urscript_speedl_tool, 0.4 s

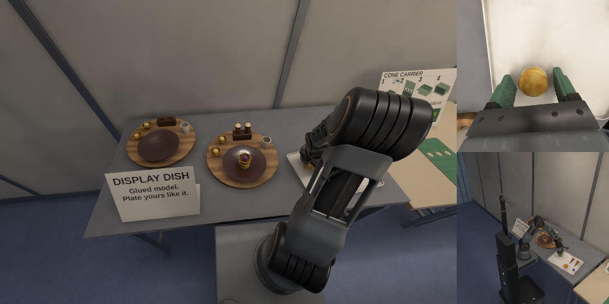R 364 617 426, 28 95 16, 51 0 -86, 67. Base. Head -4 52. Camera 650, 0 79 62, 100 0 0

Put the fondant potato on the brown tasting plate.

speedl(in_tool([0.000, 0.000, 0.000, 0.00, 0.00, 0.00]), a=5)
rq_move(128)
set_base([0.000, 0.000, 0.000])
set_head([0.00, 0.00])
